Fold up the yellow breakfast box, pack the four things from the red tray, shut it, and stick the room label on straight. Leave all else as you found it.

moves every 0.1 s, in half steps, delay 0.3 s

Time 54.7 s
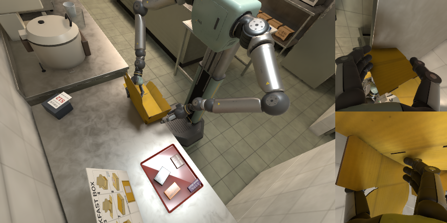C554 R474734443490560421598517500056t500462645i523536647m500536646r477536646e476634550 L532719392436577501443453433089t500554645i523447647m500447647r477448646e626616354

R511538509 L535512537495508510500e529528512
Rt500503500 L538514534500502513500r500501500e536534516
L539514536502500514500
Ri500520502 L529514539502494512500
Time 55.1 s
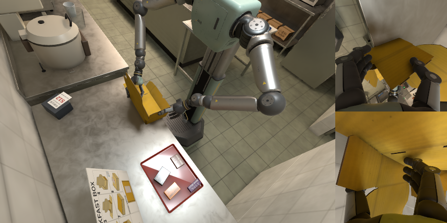C554 R474734443490560421598517500056t500462645i523537647m500536646r477536646e476634550 L532718399434575503430441461089t500554645i523447647m500447647r477446646e624617354

L511510541501486510500
L492506542502476508500r500501500
L476504543502470506500
Rt500503499 L470500537504472501500
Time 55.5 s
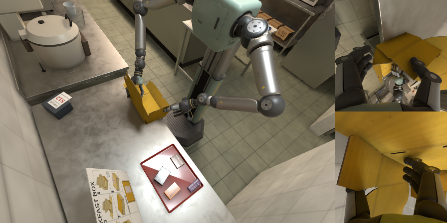C554 R474734443489560421598518500056t500462645i523537647m500536646r477536646e476634550 L540721407428569503436435460090t500555645i523447647m500447647r477446646e630625357

L466496525507480496500
Ri500520501 L460494513508492491500
L454492502511500488500
L458490494511504488500
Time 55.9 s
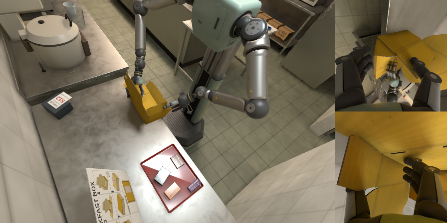C554 R474734443489560421598518500056t500462645i523536647m500536646r477536646e476634550 L536722416426567490447434447090t500555645i523447647m500447647r477447646e623638363

L472492492507504489500
L484496495506504492500e484478488
Lr500502501
hold
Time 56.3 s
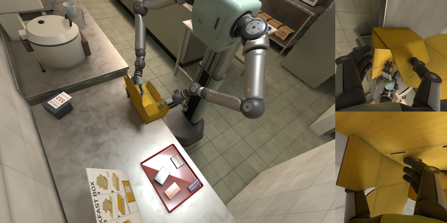C554 R475734443490560421598517500056t500462645i523536646m500536646r477536646e476634549 L528720417431572493444441441090t500555645i523447647m500447647r477446646e618636362

Lr500503501
hold
hold
R511538509502500506500 Lr500503500
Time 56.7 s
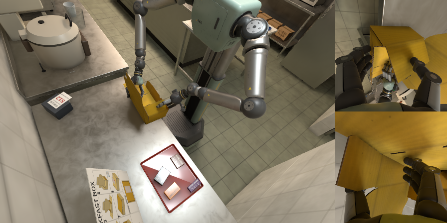C554 R475734443490560421598517500056t500462645i523536646m500536646r477536646e476634550 L527720417434575496442444441090t500555645i523447647m500447647r477446647e616633360

R512536511497502511500t500503500
R514536512493502517500 Lr500504500
R514534512492502521500 Lt500499500
R512536511494502521500
R512536511497502518500t500504500
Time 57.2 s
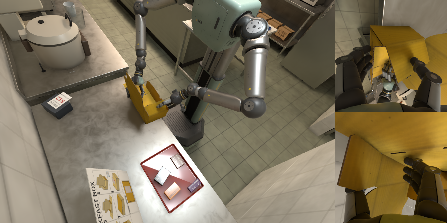C554 R475734443488557419598521499056t500462645i523536646m500536646r477536646e476635550 L527720417434575496441445441090t500555645i523447647m500447647r477446647e616633360

R509538508502502512500t500505500
Rt500506500
Rt500504499i500505502m500499500r500499500
Rt500507499i500499501m500497500r500497500
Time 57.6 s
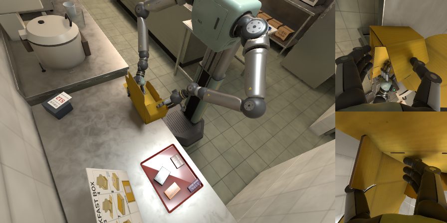C554 R476734444483551416596528498058t500460645i523535646m500536646r477536646e479639551 L527720417434575496441445441090t500555645i523447647m500447647r477447647e616633360

Rt500509499i500497501m500496500r500496500
Rt500511499m500496500r500496500
hold
Rt500508499m500499500r500499500
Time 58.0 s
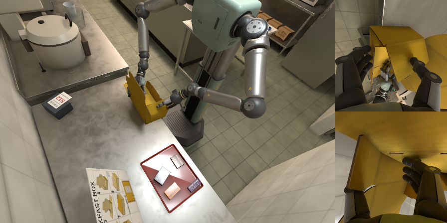C554 R477734444483551416596528498058t500459645i523533645m500535646r477535646e479639551 L527720417434575496441445441090t500555645i523447647m500447647r477447647e616633360

Rt500506500i500501502m500501500r500501500 Lt500501500i500498500m500499500r500501500
Rt500504500i500502502m500502500r500502500 L489502499501506496500t500505500i500495500m500495500r500496500
Rt500503500i500503502m500503500r500503500 L480504498503512491500t500506500i500495500
L470506499506518479500t500506500r500495500e447462485
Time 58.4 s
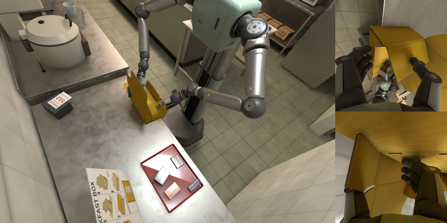C554 R477734443483551416596528497054t500460645i523532644m500532646r477532646e479639551 L527720417434575496441445441090t500555645i523447647m500447647r477447647e616633360

R499536509t500505500m500501500r500501500 L461510497508522470500t500504500m500499500r500497500e416452486
Rt500508500i500502503m500499500r500499500 L459518496504516459500t500503500e385456500
R497536509t500510500i500501503m500498500r500498500 L462528499498508448500e357470524
Rt500511500 L465534496494500441500t500501500r500501500
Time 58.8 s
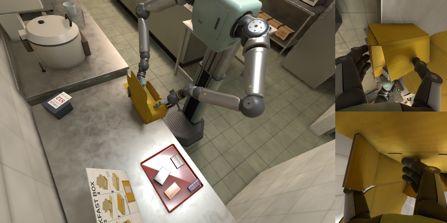C554 R477734443483551416596528497058t500458645i523531644m500534646r477534646e479640551 L523721417441581505431453445101t500561645i523442647m500442647r477442647e611629358

Rt500510499m500498500r500498500 L474538491491496438500t500500501
Rt500509499m500499500r500499500 L486540483491494438500t500499501i500502500
Rt500507499i500501502m500501500r500501500 L497538476492494440500t500498501i500503500m500502500
Rt500505500i500502503 L506528471491496452500t500497500i500502500m500502500e416498566
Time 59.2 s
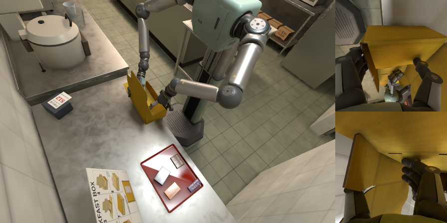C554 R477734443483551416596528497056t500459645i523531644m500533646r477533646e479640551 L517726418469595508417477449103t500562645i523440646m500441647r477441647e584623363

Rt500503500m500502500r500502500 L511514469492496469500t500493501i500503501m500503501r500503501e450492541
Ri500503503m500502500r500502500 L515504468495496483500t500490501i500504501m500504501r500505501e476494518
Rt500503500 L516496470r500504501
Rt500504500 L518492469497496497500
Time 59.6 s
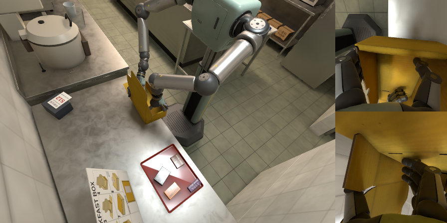C554 R477734443483551416596528498055t500460644i523532644m500533646r477533646e479640551 L517734415508600503415508448103t500562645i523441646m500441646r477441646e562624378

Rt500507500i500502503m500499500r500499500 L519490467495494497500t500494500
R497538511t500508500i500501503 L519490467493492498500t500496500i500501500
Rm500498500r500498500 L516494470t500498500m500501500r500501500
L513496475t500499500i500499500m500499500r500499500
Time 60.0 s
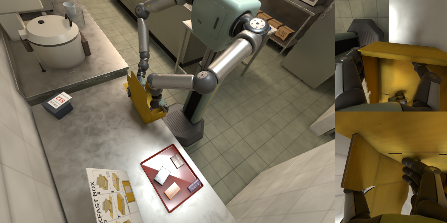C554 R477734443483551415596528498058t500459645i523532644m500534646r477534646e479640551 L519733412514599501415513448096t500558645i523444647m500444647r477444647e560622378

Li500501500m500500499r500500499
Rt500506500i500502503m500501500r500501500 Lt500501500i500499500m500499500r500498500
Rt500505500 Lt500502500i500498500m500498500
Rt500504500i500503503 Lt500503500m500498500r500498500
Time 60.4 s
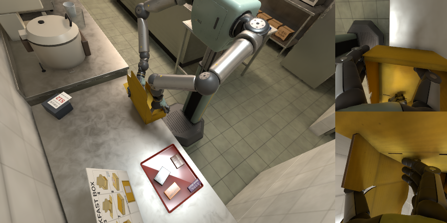C554 R477734443483551415596528498056t500460645i523532644m500533646r477533646e479640551 L520732410514599501416512448095t500557645i523444647m500444647r477445647e562621376

R499536511m500501500r500501500 L507498481
L506496479t500503499
Rt500505500i500502503
Rt500506500 L506494479
Rt500507500m500499500r500499500 L506494479
hold
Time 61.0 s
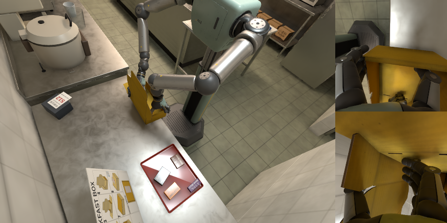C554 R477734443483551415596528498057t500459645i523532644m500534646r477534646e479640551 L521732410514599501416513448099t500559646i523442647m500442647r477442647e562621376

L505500482t500502499
L506506479
L506514479
Ri500502502 L506520479
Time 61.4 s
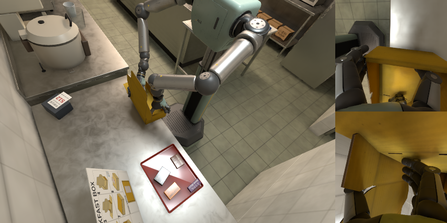C554 R477734443483551415596528497057t500459645i523531644m500534646r477534646e479640551 L521732410515599501416513448099t500560645i523442647m500442647r477442647e562621376

Rt500506499 L508526479
Rm500501500r500501500 L509526481
R499538511t500505500 L510520480t500502500
L510512478
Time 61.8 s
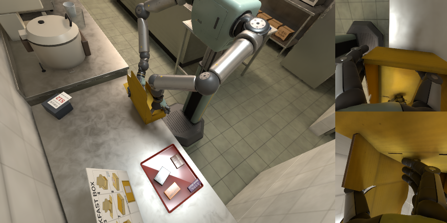C554 R477734443483550415596528497056t500459645i523532644m500533646r477533646e479640550 L521734409514599499416511448099t500559644i523442647m500442647r477442647e562622377

Lt500501501
Rt500506500
Rt500507500m500499500r500499500 Lt500500501
Rt500508500i500501503
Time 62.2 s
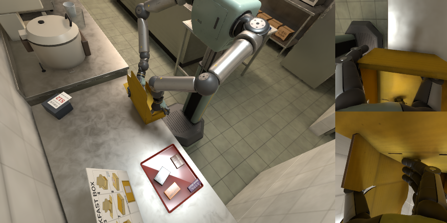C554 R477734443483550415596528497057t500459645i523531644m500534646r477534646e479640550 L521736409513599499415511448101t500561644i523442647m500442647r477442647e562623377

hold
L513506481503492503500t500499501
Ri500502502 L516502484508494512500
Rt500506499 L518494492518496526500
Rt500505500m500501500r500501500 L521484500533496540500t500498501
R498536513i500502503 L518474503550494547500
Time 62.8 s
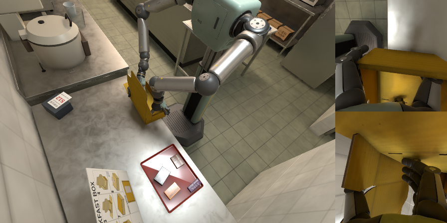C554 R477734443483550415596528497056t500459645i523532644m500533646r477533646e479640550 L521736409511599500415509448101t500561645i523442647m500442647r477442647e563623376

Rt500504500 L510472499564494549500
L506476492566494544500t500498500
Rt500506500 L504480486568496542500
Ri500501503m500499500r500499500 L505490482557496535500
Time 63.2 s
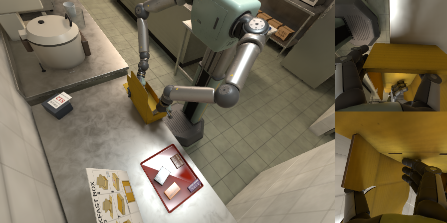C554 R477734443483551415596528498056t500460645i523532643m500534646r477534646e479640550 L522733412485596524413499450101t500561645i523442647m500442647r477442647e586623362

Rt500508499 L505502482539494523500
L505516484525494513500
L507528483514494506500t500501499
Rt500506500 L509532482
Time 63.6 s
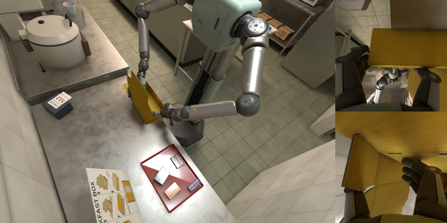C554 R477734443483551416596528498057t500459645i523532644m500534646r477534646e479640550 L522728413461567563413496451099t500558646i523442647m500442647r477442647e606628359

R497540511t500505500i500502503 L511534482t500502499
Rm500501500r500501500 L511532482507492489500
R495540512 Lt500502500
hold
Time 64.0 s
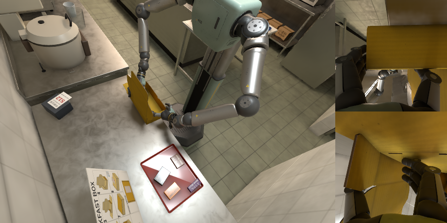C554 R477734443483551415596528498056t500460645i523532644m500533646r477533646e479640550 L521729413455556569413491451098t500558645i523442647m500442647r477442647e608632360

Rt500507499i500502502m500499500r500499500
Rt500508499
hold
hold
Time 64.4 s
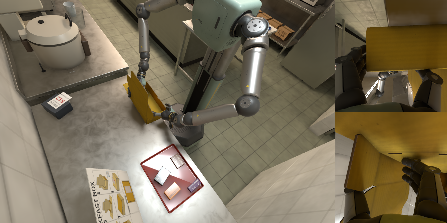C554 R477734443483550415596528498057t500459645i523531644m500534646r477534646e479640550 L521729413454556568414489451101t500561644i523442647m500442647r477442647e609633360

Rt500507500 L512524477t500499501e494502502
Rt500506500m500501500r500501500 L512516477508492485500
Rt500505500i500502503 L512504477502492480500
Ri500503503 L512490477495490478500t500499500
L509490481480488475500
R496538514i500502503 L505502488463490468500
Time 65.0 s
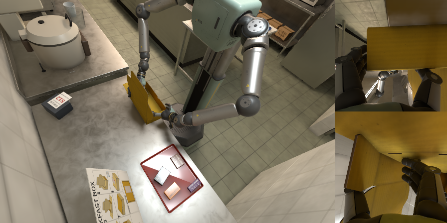C554 R477734443483550415596528498056t500459645i523531644m500533646r477533646e479640550 L522729413454557568414490451100t500560645i523442647m500442647r477442647e608631360

Rt500506500 L504516492450492461500
L505528490441492458500
Rt500507499 L510534491438492455500
L512540490435492453500
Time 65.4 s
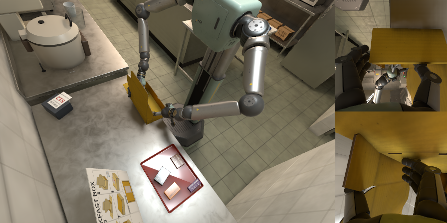C554 R477734443483551416596528498057t500459645i523531644m500534646r477534646e479640550 L523727412462575554414494449099t500559645i523442647m500442647r477442647e606625357

L515536487444492461500
L517528486457494469500e396508562
L517514482475494481500t500497501
Rt500505500 L519506473488494489500
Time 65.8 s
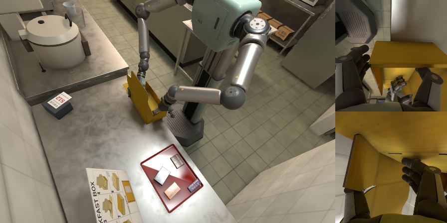C554 R477734443483551415596528498057t500459645i523532644m500534646r477534646e479640550 L523731412483597519415495448102t500561644i523442647m500442647r477442647e583623363

Rt500504500i500502503 L520504469t500496501
Rm500501500r500501500 L521504466t500495501
Rt500503500i500502503 L520504469
L518504471t500494501
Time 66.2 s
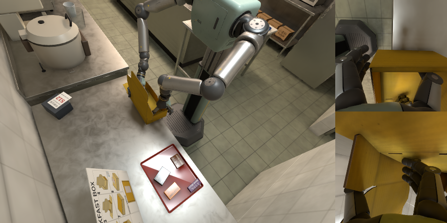C554 R477734443484551415596528498056t500460645i523532644m500534646r477534646e479640550 L525735411500600491414495449102t500562644i523442647m500442647r477442647e568624372

R495538518t500504500
Lt500493501
Rt500505500m500499500r500499500
Ri500501502 Lt500492502
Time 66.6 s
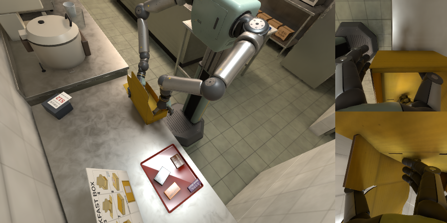C554 R477734442484550415596528498057t500460645i523532644m500534646r477534646e479640550 L526735410500600491413496451102t500562644i523442647m500442647r477442647e569624372

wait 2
Rt500503499i500502502m500501500r500501500 Lt500492501
Rt500503500
L516502476t500491501
hold
L516500476
Rt500505499i500501502 L516500478
Rm500499500r500499500
L514506479
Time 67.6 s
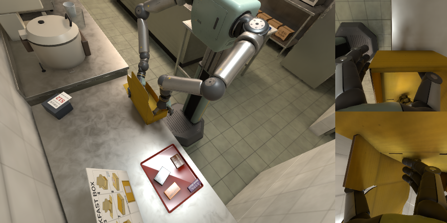C554 R477734442484550415596528498057t500460645i523533644m500534646r477534646e479640550 L526735410501600492413496451100t500560645i523442647m500442647r477442647e569623372

L514512479
L514518479t500492501
Rt500503500i500501502m500501500r500501500 L516526478
Ri500502502 L516532478
Rt500502500 L516530476
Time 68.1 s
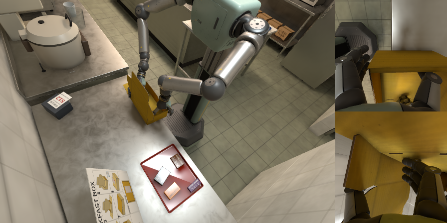C554 R477734442484550415596528498055t500461645i523533644m500534646r477534646e479640550 L526735410500600491413496450100t500559645i523442647m500442647r477442647e569624372

R493540519 L516524476t500494501
Rt500504499
Ri500501502m500499500r500499500 Lt500496501
Rt500505499 L518514476
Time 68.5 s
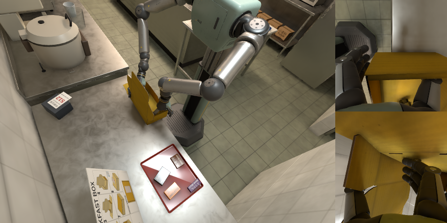C554 R477734442484550415596528498057t500460645i523533644m500534646r477534646e479640550 L526739410499600490414494450098t500557645i523442647m500442647r477442647e569626373

Rt500505500
Rt500504500 Lt500497502
Rt500503500
Ri500502502m500501500r500501500 L516510476505490496500
Rt500502500 L512504477510490499500t500497501
L510494480518492505500
L505482484529492512500t500498501
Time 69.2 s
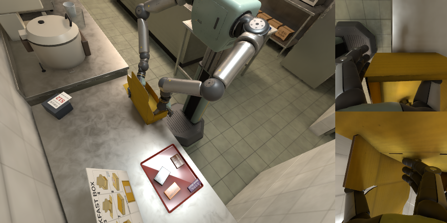C554 R477734442484550415596527498055t500461645i523533644m500534646r477534646e479640550 L526739410499600490414494450098t500558645i523442647m500442647r477442647e569626373

Rt500503500i500501503 L502472487542492520500t500498500
Rt500504500 L500466487551490530500t500500499
R496538520m500499500r500499500 L503468484558490536500t500502499
L503474484564492539500t500504499
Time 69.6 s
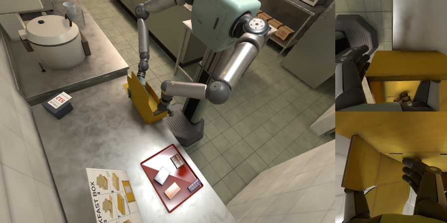C554 R477734442484550415596527498056t500460645i523533644m500534646r477534646e479640550 L525738411494600503413496450097t500556646i523442647m500442647r477442647e576625368

L504480480563492539500t500504499
L505486477560492538500t500505499e585520497
L507498477547492529500
L509510476531492518500t500505499
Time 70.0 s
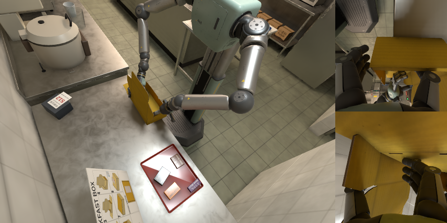C554 R477734442483550415596528498056t500460645i523533644m500534646r477534646e479640550 L524731413473586543414497450096t500556646i523442647m500442647r477442647e599625358

Rt500504500m500501500r500501500 L510522478517492507500
R493540519 L510532478511492501500t500505498
L509536476t500505498
R493542519 L511538476508490491500
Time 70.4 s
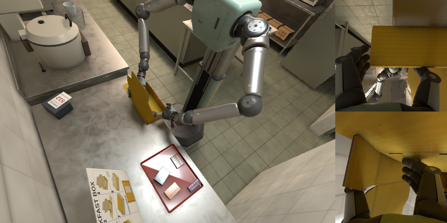C554 R477734442483550415596528498056t500460645i523533644m500534646r477534646e480640550 L523728413457562566414495450097t500557646i523442647m500442647r477442647e609629359

Rt500505499m500499500r500499500
R493544517t500506499i500501502
Rt500507499
hold
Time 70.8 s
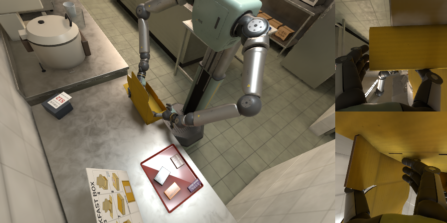C554 R478734442483550415596528497057t500459645i523532645m500534646r477534646e480640549 L523729413453556568414489450100t500560644i523442647m500442647r477442647e609632360

Lt500501500
Rt500506500i500502502
Rt500505500 L510532472
L511534474t500500501
Rm500501500r500501500 L511538476
L510538478
L510540480
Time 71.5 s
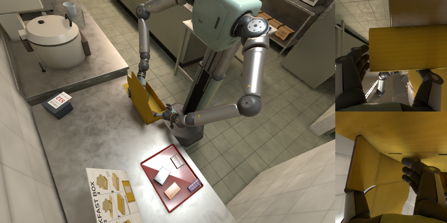C554 R478734442483550415596528498056t500459645i523532644m500534646r477534646e480641549 L523729413453556568414488450101t500561644i523442647m500442647r477442647e610632360

Rm500499500r500499500 Lt500499501
Rt500507499 L512540479
Ri500501502 Lt500498501
L512540479t500497501
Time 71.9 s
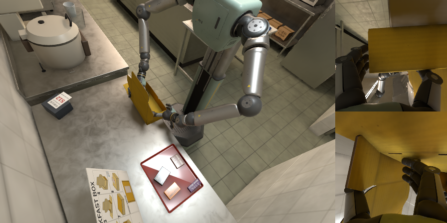C554 R478734442483550415596528497057t500459645i523532644m500534646r477534646e480641549 L523730413452556567415487450102t500562645i523442647m500442647r477442647e610632360

Ri500502502 L512542479t500496501
Rt500505500
Rm500501500r500501500 Lt500495501
Rt500504500
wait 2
